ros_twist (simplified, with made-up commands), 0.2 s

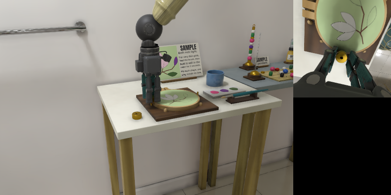R 760 -113 52, 0 0 -100, -86 51 0, 36. Base. Camera 234 450 351, 65 -66 -37, -72 -69 -3

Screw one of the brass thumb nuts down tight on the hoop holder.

twist: {linear: {x: -0.001, y: -0.003, z: 0.001}, angular: {x: 0.00, y: 0.01, z: 1.92}}
gripper: {position: 0.044}
cmd_vel: {linear: {x: 0.000, y: 0.000}, angular: {z: 0.00}}
